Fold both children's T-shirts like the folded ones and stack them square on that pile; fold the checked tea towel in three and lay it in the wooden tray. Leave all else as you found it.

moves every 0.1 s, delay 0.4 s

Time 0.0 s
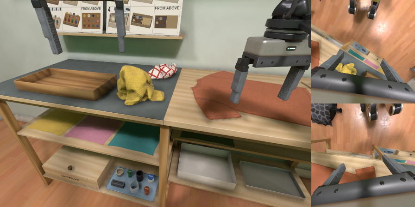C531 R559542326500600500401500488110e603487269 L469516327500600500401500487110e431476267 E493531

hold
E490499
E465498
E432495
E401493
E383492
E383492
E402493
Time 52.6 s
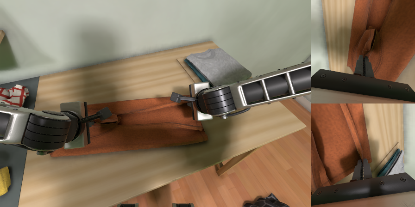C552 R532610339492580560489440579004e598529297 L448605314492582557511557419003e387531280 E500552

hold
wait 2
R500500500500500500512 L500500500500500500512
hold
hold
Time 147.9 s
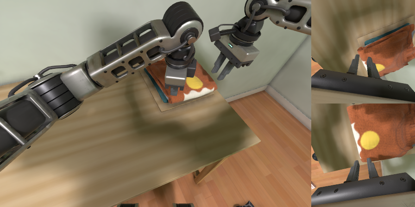C552 R552584348485599504462491592023e606528290 L515585333505598518521482596023e448558302 E500552

R504481507497504499500 L483481500497515500500e481476504
R504481507497503499500 L481480500497516500500e481475503
R504481507498503499500 L481481500497516501500e480477501
R504485507498502499500 L483485500498513501500e483479500
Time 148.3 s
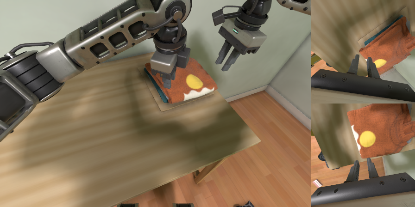C552 R553576349487599500466495594023e604524292 L510577332508599513543485589023e441548306 E500552

R503488506498502499500 L487489501499509500500e485482499
R502494503 L493494500499505500500e491489499
hold
hold
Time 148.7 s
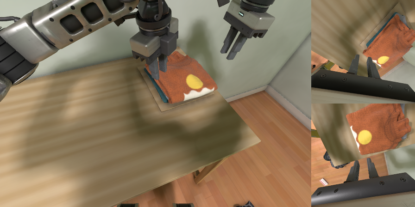C552 R555568352488599497471500596023e601520294 L502568332510599507563489577023e432538307 E500552

hold
R493501507502499500512
R485503514504499500500
R478506521505498499500
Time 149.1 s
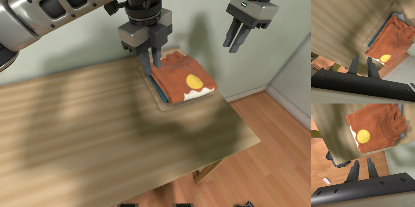C552 R556565354489599495473502596023e599519295 L499565332510599504570490571023e428533307 E500552

R475509525506497499500
R473512525507497499500
R475513524508497500500
R476514523508497500500
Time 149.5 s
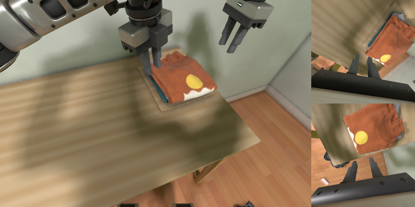C552 R553565357489599498472499596035e596519297 L499565332510599504569490571023e429533307 E500552

R478517522507497499500
R479518520507497499500
R480519519508497499500
R481520518508498500500
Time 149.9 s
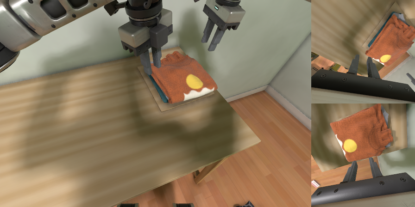C552 R542570367490599507468490594035e586521303 L499565332510599504569490571023e429533306 E500552

R482521518506498500500
R483524516504498500500
R484527514
R488530510
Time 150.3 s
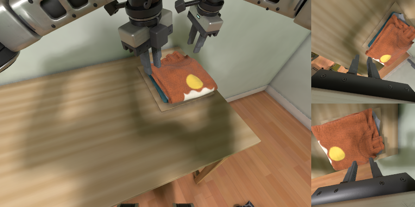C552 R533578376490598517463481591035e577525306 L499565332510599504569490571023e429533307 E500552

R493531505
R498527502
R500520501
R500511501
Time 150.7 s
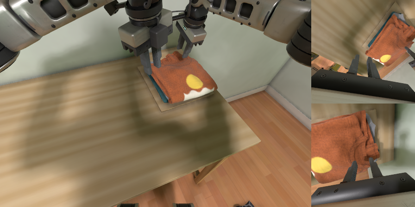C552 R525588383490597522461475589035e567530308 L499565332510599504569490571023e429533307 E500552

hold
hold
hold
L500500501
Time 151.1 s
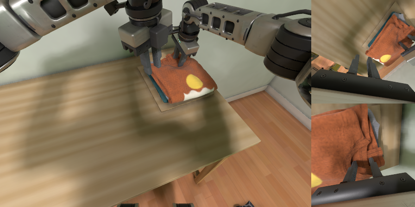C552 R524599384490597523461475589035e562536308 L499565332510599504569490571023e429533307 E500552

hold
hold
hold
hold
hold
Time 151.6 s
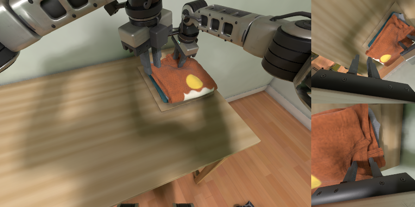C552 R524600385490597523461475589035e561536308 L499565332510599504569490571023e429533307 E500552

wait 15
R500502500500500500496
R500501500
hold
R500501500500500500496
hold
R500501501500500500496
hold
